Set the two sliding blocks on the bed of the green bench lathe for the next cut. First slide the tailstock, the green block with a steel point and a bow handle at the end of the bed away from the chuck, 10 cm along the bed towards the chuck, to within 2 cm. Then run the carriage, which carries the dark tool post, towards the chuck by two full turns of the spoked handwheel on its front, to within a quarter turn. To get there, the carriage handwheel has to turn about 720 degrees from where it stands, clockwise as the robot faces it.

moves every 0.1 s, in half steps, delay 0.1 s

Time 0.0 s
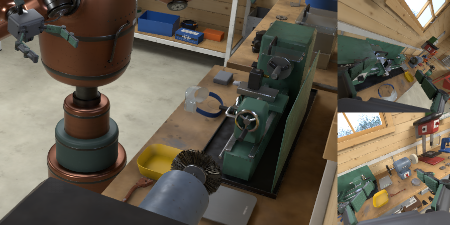C530 R426655604574528439436504424138e323693682 L581655769528529409413467463138e519695876

hold
Re511516492
Re530538480
Re545556468
Re554560461
Re557558459
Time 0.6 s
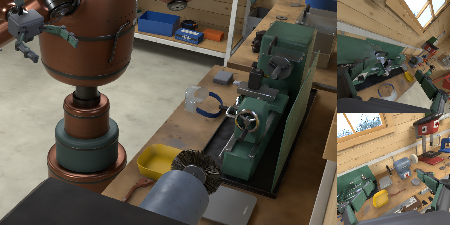C530 R426656604574528439436504424138e327699679 L581655769528529409413467462138e519695876

Re560554458
Re564550458
R502500501502500501467e559540460
R518504505503498504500e526508469
R539510512505498507500e500482470
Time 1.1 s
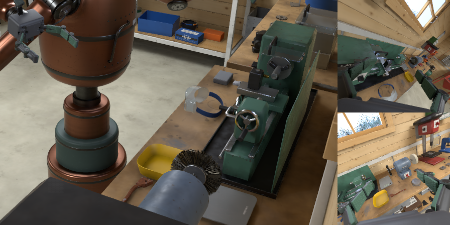C530 R426656604574528439436504423137e341712670 L581655769528529409413467462138e519695876

R566516521505496512500e491462458
R584520526507494513500
R602526531506492515500
R610528533508492514500
R613530535508492514500
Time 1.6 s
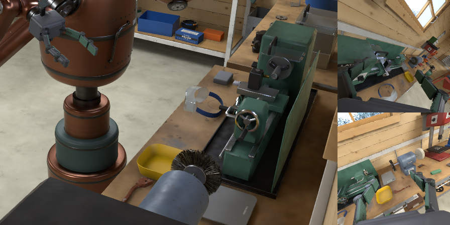C530 R444660609574537444439502421105e342705660 L581655769528529409413467462138e519695876

R614530534508494514500
R614530534507494513500
R614530534507492513500
R613530535508492514500
R616530535508492514500
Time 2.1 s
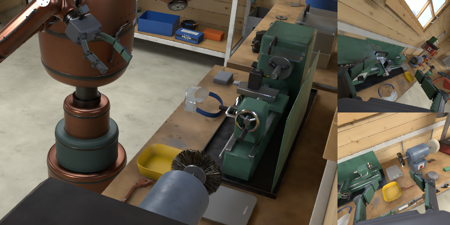C530 R470667617572548450443500418105e353689637 L581655769528530409413467462138e519695876

R616532535508492514500e594400417
R614532534508492514500e602402428
R606532531507492513500e598402442
R597528527508492511500
R589528524506492510500
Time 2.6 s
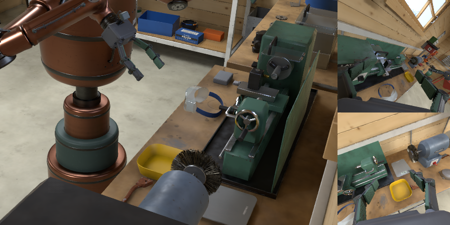C530 R494674624568558456446499416105e375665619 L581655769528530409413467462138e519695876

R586526523507492508500e597478474
R586528523507492508500e614528481
R596532526509492509500e625560485
R605536529509492512500e636562493
R612540530508492514500e642554503
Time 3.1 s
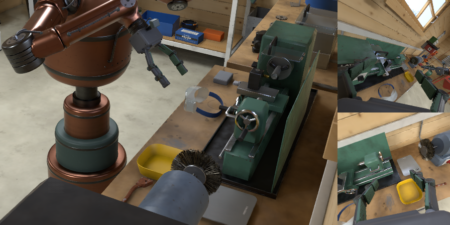C530 R517682629564567462451499413105e399661612 L581655769528530409413467462138e519695876

R613544531508492514500
R610548529507492513500
R610550524507492513500
R606556520508492511500
R605560517508492511500
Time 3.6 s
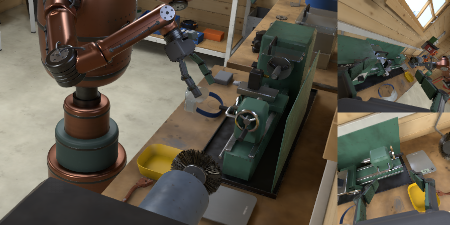C530 R542693635558576470456498410105e430672615 L581655769528530409413467462138e519695876

R596566512508492511500
R586568506508494511500
R567566498506494510500
R550560493505496507500
R533546491
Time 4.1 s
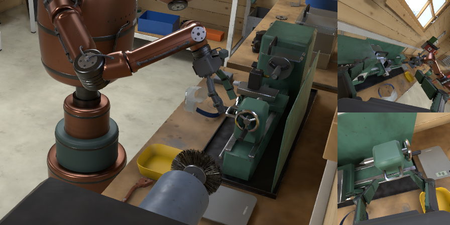C530 R562708637551583478461499408105e449678623 L581655769528530409413467462138e519695876

R521536491
R512520495
R505510496
hold
hold
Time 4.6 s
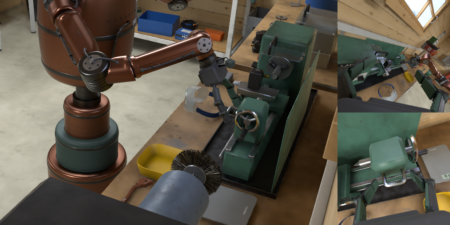C530 R566714636550584479461500408105e452680626 L581655769528529409413467462138e519695876

hold
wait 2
R495496502
R490494501500500500460
R490494501500500500460
R495498502502500501460
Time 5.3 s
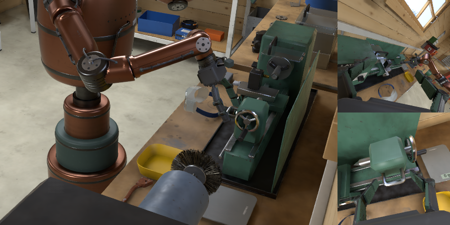C530 R565714636551584479461500408104e451680625 L581655769528529409413467463138e519695876

R499500502502500501462
hold
hold
hold
hold
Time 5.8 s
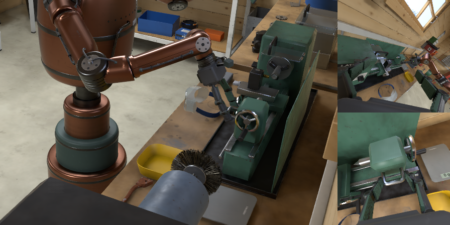C530 R565714636550584479461500408072e451680625 L581655769528529409413467463138e519695876

hold
R505498512
R510498526
R519498547
R527498567500500500500
R533498580
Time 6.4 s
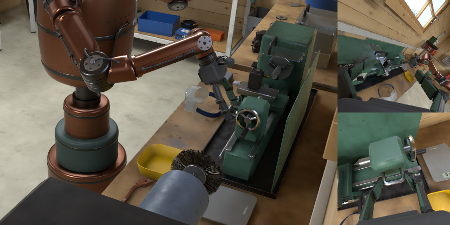C530 R567714640550584479461500408071e453680626 L581655768528530409413467463138e520695876

R533498585 L501500503
R531498579e550508537
R529498571
R523498558 L499500502
R517498544
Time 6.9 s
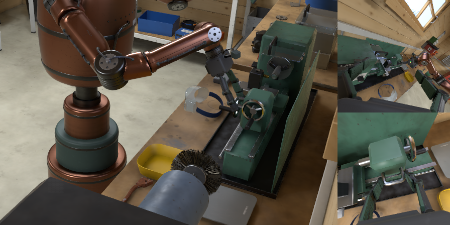C530 R573714655550584478460500408071e464681633 L581655769528530409413467462138e519695876

R510498528
L499498502
hold
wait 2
R501498510500498500513
hold
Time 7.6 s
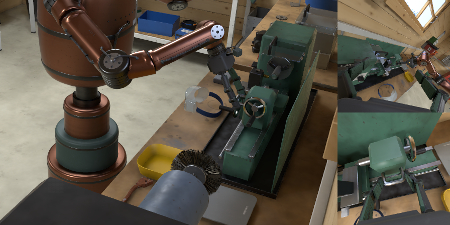C530 R575714659550584478460500408071e467681636 L581655769528530409413467462138e519695876

hold
hold
hold
hold
R497500501500500500511
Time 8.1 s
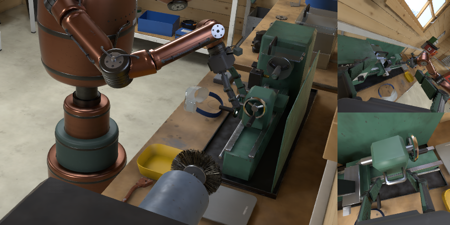C530 R575713660550584479461500408085e467681636 L581655769528529409413467462138e519695876

R483498506 L500500500
R463498514
R441498529
R427498544499500497460
R426502567499500497460
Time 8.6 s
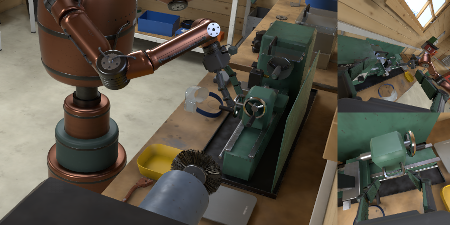C530 R570713663550584479461500408096e464682634 L581655769528529409413467463138e519695876

R435508585500500500460
R452518599499500502460
R471528605499500502460e536514534
R494546602e544510540
R511560586e542516544
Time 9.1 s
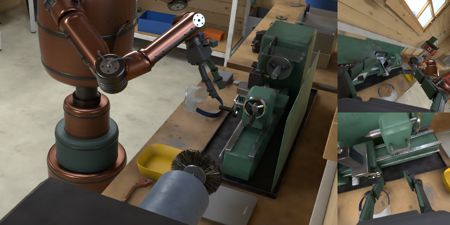C530 R556716682551583478461500408065e464686636 L581655769528529409413467463138e519695876

R527574558e530528542
R537580532501500498500e515534536
R538574510
R531562497
R525544491
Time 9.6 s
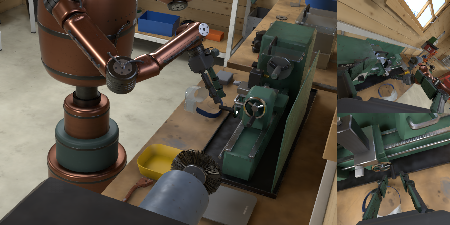C530 R562732694551583477461499408042e471692645 L581655769528530409413467462138e519695876

R518532492
R510516494
hold
hold
hold
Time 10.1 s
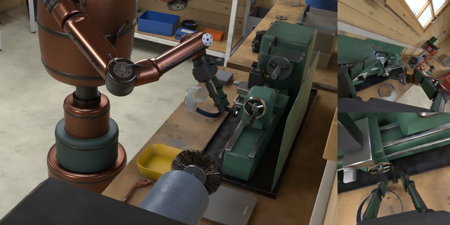C530 R566739693552583478461500408042e470694646 L581655769528529409413467462138e519695876

R500500500
hold
R500506500
R498512499500500500471
hold
hold
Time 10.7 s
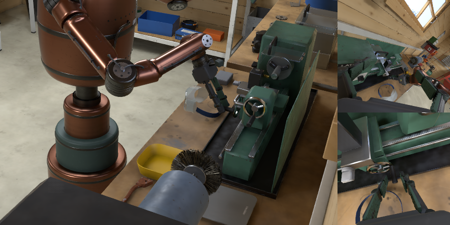C530 R566741693552583478461500408040e470695646 L581655769528529409413467463138e519695876

hold
R500500500
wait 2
R500500500
R500502500500500500495
R500508500
R501518503
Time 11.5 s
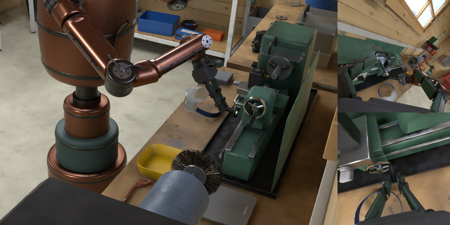C530 R566741693552583478461500408018e470695646 L581655769528529409413467463138e519695876

R504534509
R509544521
R517546539
R524540557 L500500500
R529526571e542496544
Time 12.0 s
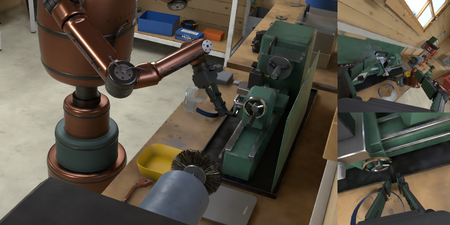C530 R567748695551583476460499408018e471698650 L581655769528530409413467462138e519695876

R531512577e553480545
R530494574e552466538
R525484566e549462536
R519474552e539466529
R515464543
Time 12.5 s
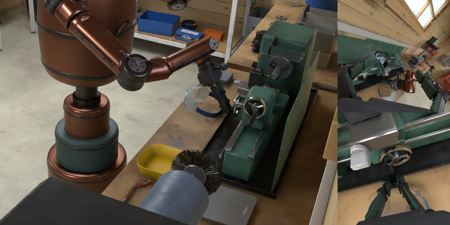C530 R573750709551583477460499408018e481694659 L581655769528529409413467462138e519695876

R508458527
R503448515503498499507
R497442498
R490442481500498500505
R482448463
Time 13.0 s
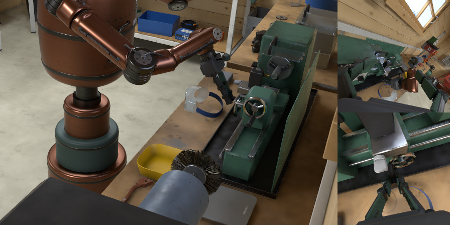C530 R575743713551583478460500408017e485688660 L581655769528530409413467462138e519695876

R476458445
R471474433498502499500
R469490428
R472508432
R476518443
